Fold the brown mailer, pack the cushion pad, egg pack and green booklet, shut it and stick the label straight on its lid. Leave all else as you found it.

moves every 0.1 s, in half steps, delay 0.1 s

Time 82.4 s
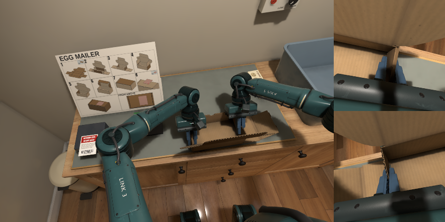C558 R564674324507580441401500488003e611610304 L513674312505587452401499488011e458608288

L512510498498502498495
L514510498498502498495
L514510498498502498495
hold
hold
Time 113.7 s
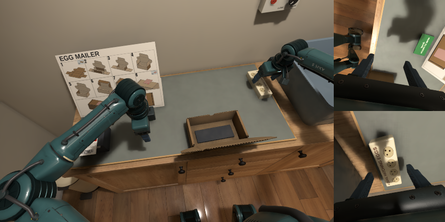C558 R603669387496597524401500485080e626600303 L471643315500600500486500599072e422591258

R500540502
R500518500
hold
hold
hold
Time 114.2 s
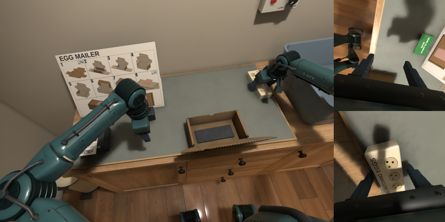C558 R603676387497597525401500485080e625603303 L471643315500600500486500599072e422591258

hold
hold
hold
R500498502
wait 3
R500500500500500500497
hold
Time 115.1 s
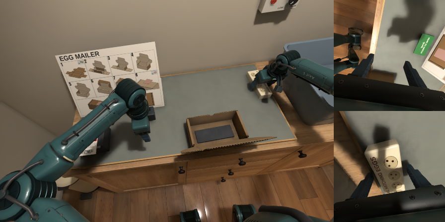C558 R603676387496597525401500485077e624603303 L471643315500600500486500599072e422591258

R500500500500500500497
hold
R500500500500500500497
hold
R500500500500500500497
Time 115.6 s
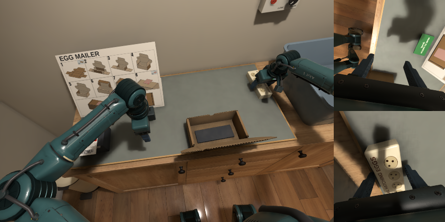C558 R603676387496597525401500485071e624603303 L471643315500600500486500599072e422591258

hold
R500500500500500500497
hold
R500500500500500500497
hold
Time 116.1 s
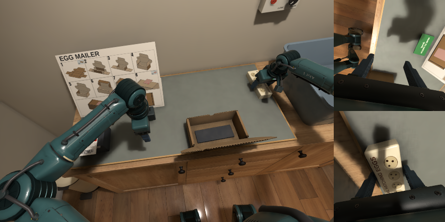C558 R603676387496597525401500485062e624603303 L471643315500600500486500599072e422591258

R500500500500500500497
hold
R500500500500500500497
hold
R500500500500500500497
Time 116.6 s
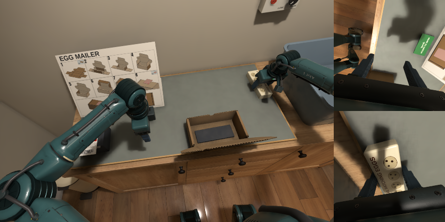C558 R603676387496597525401500485055e624603303 L471643315500600500486500599072e422591258

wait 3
R500488500
R498468498
R488428488500508500500
R472398473498518500500
R448396454498534500500
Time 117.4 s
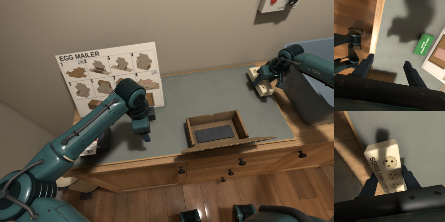C558 R600663385498597525400500491055e629595302 L471643315500600500486500599072e422591258

R429418435498548498500e511426492
R413444422498558498500e492438497
R406462415498564500500e475450502
R402478412498566500500
R402486410498566500500
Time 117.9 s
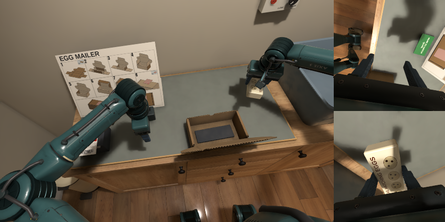C558 R578648365510597523409500541055e626580302 L471643315500600500486500599072e422591258

R400494410498566498500
R400500410498566500500
R398502410498566500500
R400504410500568500500
R398508412500566498500
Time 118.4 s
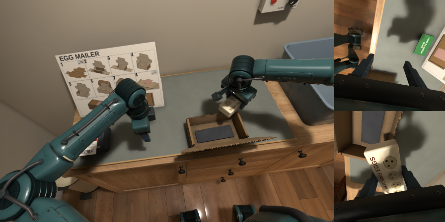C558 R552648342521597513447500585055e607577305 L471643315500600500486500599072e422591258

R402514414500564498500e411504499
R420524429500554500500e424508497
R443530449500540500500
R470522473500522500500
hold
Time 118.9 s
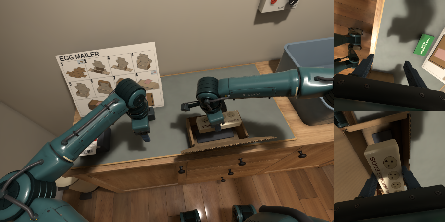C558 R533654325525597503486500599055e590579304 L471643315500600500486500599072e422591258

R500498500500500502500
R500498500
R500504500
R500534500
R500564498
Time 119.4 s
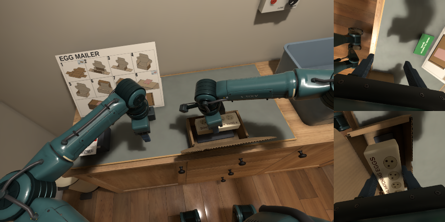C558 R533656325524597503486500599055e590581305 L471643315500600500486500599072e422591258

R500580498
R500578498
R500558498500500500500
R500532500
R500512502
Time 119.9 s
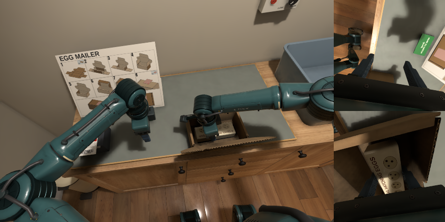C558 R533672325525597503486501599055e588590305 L471643315500600500486500599072e422591258

hold
hold
hold
R500502500500500500517 L483494544
L466490590500502500500
R500492500 L459496613500504500500e540494557
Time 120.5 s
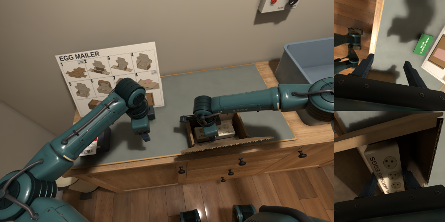C558 R533673325524597504486500599060e587590305 L469642321500600500486500599072e425591262

R502474500 L459510611e547496562
R500450500 L460534605502502500500
R500432500 L466558592502502500500
R500424500 L477572561
R508424501 L489566533
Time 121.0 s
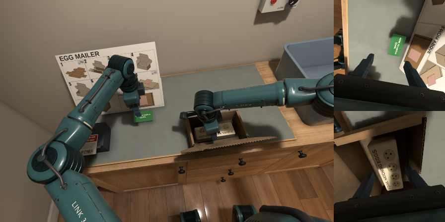C558 R533662325524597503486500599072e590583305 L459650347501600499489501599072e437594276

R546436505 L496542512
R587450511 L497516504
R613464515
R619476514
R621482514
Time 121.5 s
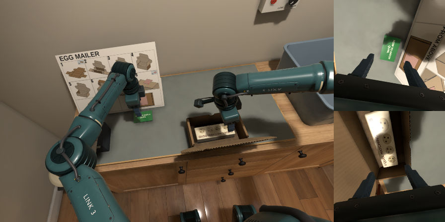C558 R551648328524597503486500599072e611574304 L458657350500600500489500599072e438597277

R621486514
R621488516e600488466
R621488516e597490460
R621488516e594496455 L500500500
R619490516500500500500e586502454
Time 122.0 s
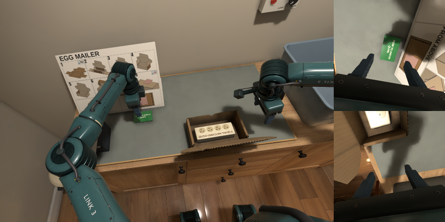C558 R584644332524597503486500599072e638572295 L458657350500600500489500599072e438597277

R601494513e569504458
R577494510 Le500492500
R544496507
R516498502
hold
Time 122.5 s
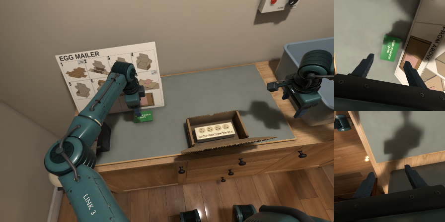C558 R604642335524597503486500599072e649572288 L458657350500600500489500599072e438596277

hold
L500536502500502500500
L499570506
L499590506498502500500
L499582504
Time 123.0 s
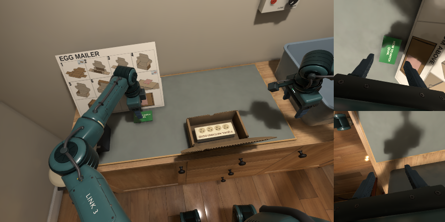C558 R604643335525597503486500599072e649572288 L458667350500600500490500599072e440602278

L500564502
L498540500
L500518500
hold
hold
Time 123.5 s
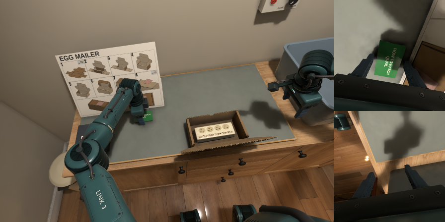C558 R604642335525597503486500599072e649572288 L457679350500600500490500600072e442606279

L500500502500500500497
hold
L500500500500500500497
hold
L500500500500500500497
